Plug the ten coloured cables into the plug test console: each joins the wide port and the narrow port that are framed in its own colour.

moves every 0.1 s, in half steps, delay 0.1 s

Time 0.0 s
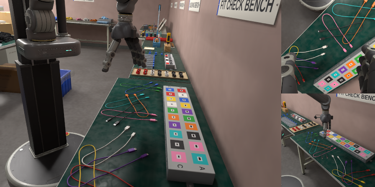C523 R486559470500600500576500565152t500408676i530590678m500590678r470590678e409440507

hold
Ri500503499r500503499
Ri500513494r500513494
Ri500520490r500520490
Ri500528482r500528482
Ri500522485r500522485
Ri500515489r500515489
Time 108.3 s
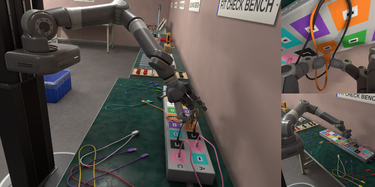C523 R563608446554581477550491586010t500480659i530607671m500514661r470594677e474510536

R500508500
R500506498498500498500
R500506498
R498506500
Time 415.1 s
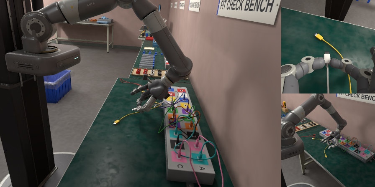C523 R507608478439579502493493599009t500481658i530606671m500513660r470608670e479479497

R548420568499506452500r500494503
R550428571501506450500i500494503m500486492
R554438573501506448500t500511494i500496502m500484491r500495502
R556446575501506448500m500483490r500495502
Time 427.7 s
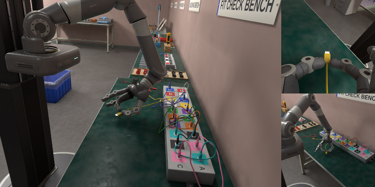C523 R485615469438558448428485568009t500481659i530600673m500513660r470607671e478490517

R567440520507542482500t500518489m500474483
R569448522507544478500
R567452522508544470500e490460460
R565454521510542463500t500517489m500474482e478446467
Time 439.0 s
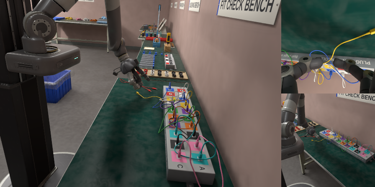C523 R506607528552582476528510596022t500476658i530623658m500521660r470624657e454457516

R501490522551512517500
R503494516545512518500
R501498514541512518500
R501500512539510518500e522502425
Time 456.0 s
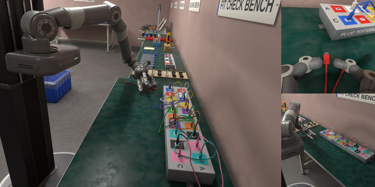C523 R530627581567558453453484413022t500476658i530625657m500522660r470624657e460513553

R500506500
hold
hold
Rt500503500m500496500
Rt500504500m500495500
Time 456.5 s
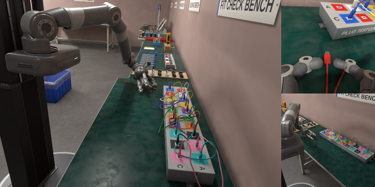C523 R530628581567558454453485413021t500477658i530625657m500522660r470624657e460514553

Rm500495500
Rt500504500m500495500
Rt500504500m500495500
Rm500495500
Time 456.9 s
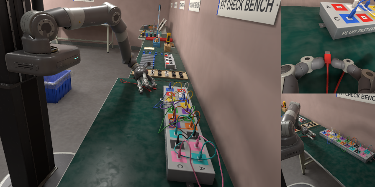C523 R530628582567558454453485413013t500480658i530625657m500516660r470624657e460514553

Rt500504500m500495500
Rt500500499i500499501m500498498
Rt500502498i500497503m500495497r500498502
Rt500504497i500493506m500492495r500493506
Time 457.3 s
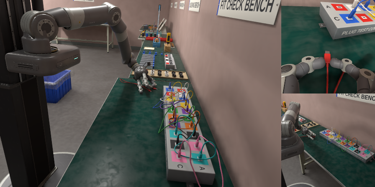C523 R530628582567558454453485413009t500482659i530625657m500514661r470624657e459514553

Ri500491507r500490508
Rt500505498i500492507m500491496r500491507
Ri500492506r500492506
Ri500492505r500492506
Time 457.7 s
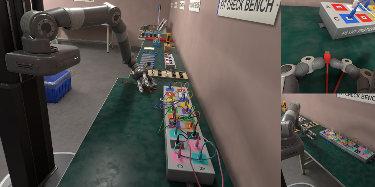C523 R530628581567558454453484413009t500481658i530616664m500514660r470619662e460514553

Rt500505497i500492505
R500498498t500507496i500493505m500489494r500492506
R500476498502500500500t500512493i500493504m500482488
R502450496502496500500t500516490i500495503m500475483r500492506
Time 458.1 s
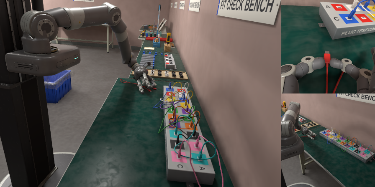C523 R530628581567558453453483413009t500481658i530608670m500514661r470616665e460514553

R505426490496484498500t500515491i500498501m500476484r500494504
R507416484488468497500t500513493i500495502m500481489r500495503
R509424479482454495500t500509495i500494503m500486493r500497502
R509436476476446493500m500487493r500497501
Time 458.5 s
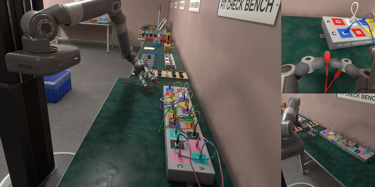C523 R531613579573556461465481408009t500481659i530602673m500513660r470606671e459498548

R509448476470442494500i500496502m500486492r500498501
R511454475468442496500t500511494m500483490r500499500
R511458475466446496500t500513492m500481488r500497502
R511462475462448496500t500514491m500478486
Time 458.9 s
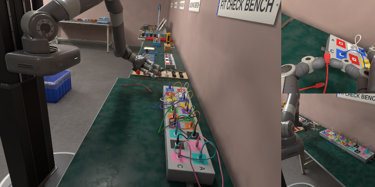C523 R533600575587546486506460408009t500481659i530596676m500513661r470604673e457481541

R513466477460448496500t500516490i500499500m500476484
R513468477460448496500t500517489m500474482r500499500
R515470475456450496500r500501499
R515472477456452494500r500501499
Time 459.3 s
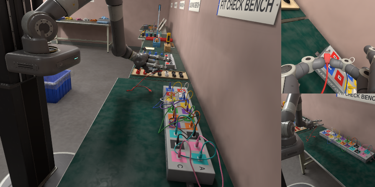C523 R536592569590543511540432439009t500481659i530595676m500513661r470600674e457469529

R515474479454454496500r500498501
R515476479452454497500
R515476479452456497500
R517478479452458497500
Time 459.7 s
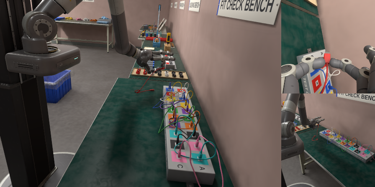C523 R539587565585546524551417479008t500481659i530595676m500513661r470600674e455463523

R517480479450458499500
R517482479448458499500
R519484481446460499500
R519486483446462499500
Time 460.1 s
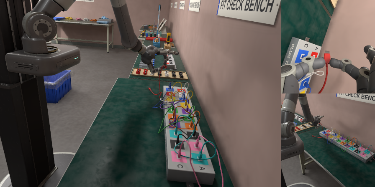C523 R543583561577556531548417529008t500481659i530595676m500513661r470599675e451456518

R519490485446462501500
R523494483446464501500
R523498483444464501500
R525504485444464503500
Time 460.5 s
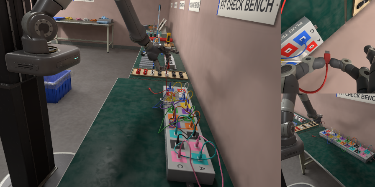C523 R547581557568568527532439573008t500481659i530595676m500513661r470599675e446453519

R529512484444466505500
R535522484444470505500
R545546488454476504500
R553568489466482502500
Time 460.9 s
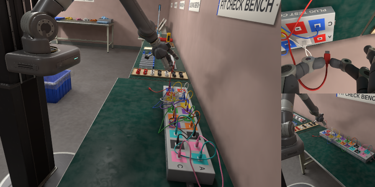C523 R555585553560579510507482598008t500481659i530595676m500513661r470599675e448461530

R555584489482490501500t500518489m500473482r500499500
R550586495
R540574500
R530556502t500519488r500498501
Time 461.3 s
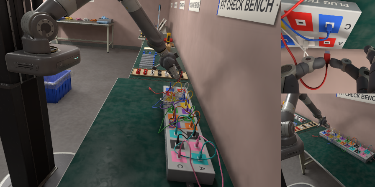C523 R567603551558581504501495600008t500481659i530595676m500513661r470598675e460478535

R514530501
hold
Rt500518489i500499500m500474483r500498501
Rt500514491i500497501m500479487r500497501
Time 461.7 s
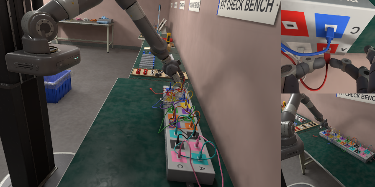C523 R570609551559581504501494600008t500481659i530595676m500513661r470596676e462481535

Rt500511494i500496502m500484491r500496501
R500504502496502498500t500510494i500498501m500485492
R500506502490504495500i500501500r500499500
R500506504492504494500t500511494m500484491r500502499
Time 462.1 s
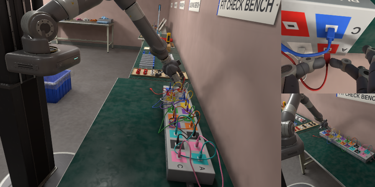C523 R570609551560580502502496600008t500481659i530592678m500513661r470592677e461482537

R500502504
R502504498t500510494i500501499m500485491
R500504500i500501499
R500506502
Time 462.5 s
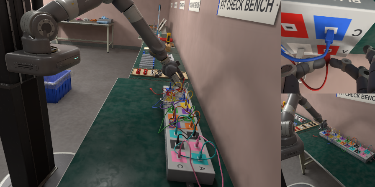C523 R570610551561579499503499600008t500482659i530593677m500513661r470594676e459485542

R500506500
Rt500511494m500484491r500501500
R498506500t500513493i500501500m500482489
Rt500514492m500479487
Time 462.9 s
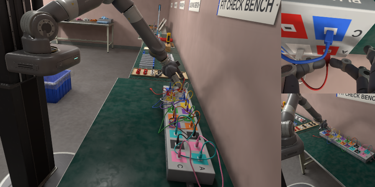C523 R570611552561579499503498600008t500482659i530594676m500513661r470595676e459486543

Rt500516491m500477485
Rt500518488m500473481
R500508500500500500500t500524484m500466473r500501500
R498512500500500498500t500524483m500465472
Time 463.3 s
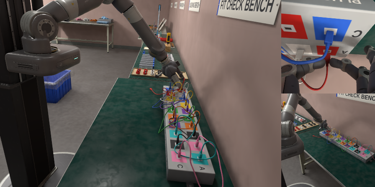C523 R570611551562579499503499600008t500482659i530595676m500513661r470595676e458486543

R498518500r500499500
R498524500500500498500r500499500
R498528500
R498532500
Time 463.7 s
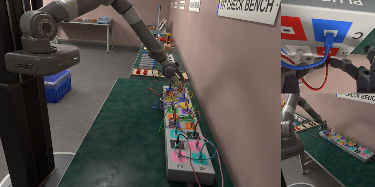C523 R570613551564577499503498600008t500482659i530595676m500513661r470594676e457489545

R500528500
R500524500
hold
hold
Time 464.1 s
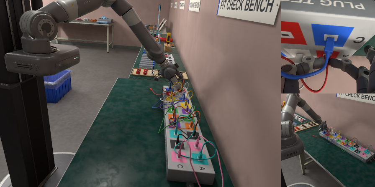C523 R570614551564577499503498600008t500482659i530595676m500514661r470595676e458490546

R500516500
R500504500
R500502500
R500502500
hold
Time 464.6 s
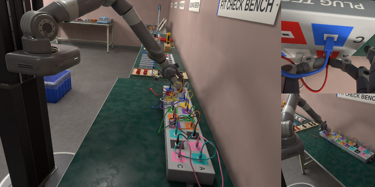C523 R570614551563578499503499600008t500482659i530595676m500513661r470595676e457489545

hold
Rt500523484i500501499m500466474r500502499
Rt500514490i500511494m500479485r500512494
R500500500t500501497i500520488m500498496r500523486
Rt500494499i500526483m500508499r500522486
Rt500494499m500510499r500516489
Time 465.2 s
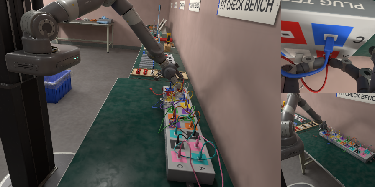C523 R570614551563578499503499600009t500481659i530608669m500513660r470609668e458489545

Rt500493500i500512491m500510501r500511492
Rt500497500m500504501r500507494
hold
R500500500m500499500
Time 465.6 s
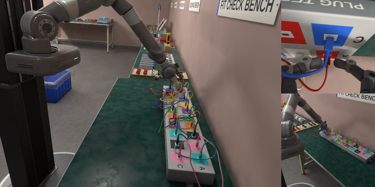C523 R570614551563578499503499600023t500476658i530624657m500522660r470624658e458489545

Rt500501500
R494492498
R478470495
R460448492
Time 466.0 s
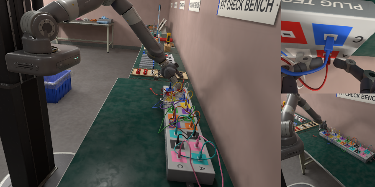C523 R568612551563578499503499600022t500476658i530624657m500522660r470624657e457488545

R441430491
R425426492500500504500
R409432493503504510500
R404450495507508522500
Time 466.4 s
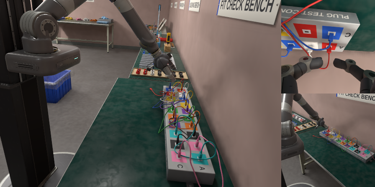C523 R554597550562579500503498600022t500476658i530624657m500522660r470624657e446473544

R408476501512514539500e504426416
R418496504513520553500e535450406
R426510510513520561500e554482415
R437518511513522563500e563510437
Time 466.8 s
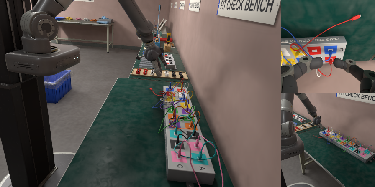C523 R532594550530595502518492598022t500476658i530624657m500522660r470625657e447457525

R443526511511524565500e570532460
R448532511509524566500
R452534511505524566500
R456536510501524564500
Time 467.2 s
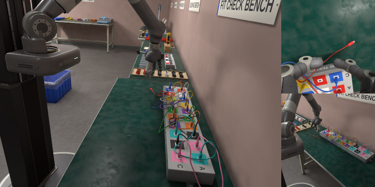C523 R520599552490599506536498593022t500476658i530624657m500522660r470625657e458462519

R462538510499522562500
R470542508499520552500
R480544503498514536500
R486536503499506520500
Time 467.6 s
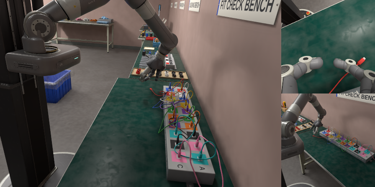C523 R512608554452587509547517587022t500476658i530624657m500522660r470625657e473482519

R494518500500502508500
R498504500
hold
hold
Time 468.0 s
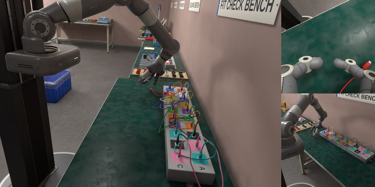C523 R510611555447584510547520586022t500476658i530624657m500522660r470625657e477489519

R500510498
R500522498
R500530498498500502500
R500532498
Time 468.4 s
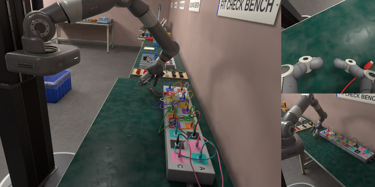C523 R510614554447584510547520586022t500476658i530624657m500522660r470625657e477491519

R500528498
R498522498
R488512497
R476504493
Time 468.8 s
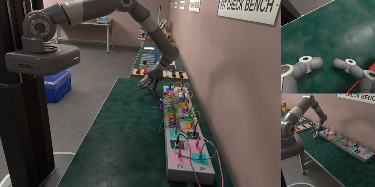C523 R510620554446584509547521586022t500476658i530624657m500522660r470625657e479496520

R463498490r500498502e486470503
R457498486r500498502e484466503
R451500481r500499501e484464497
R447500475e484462493
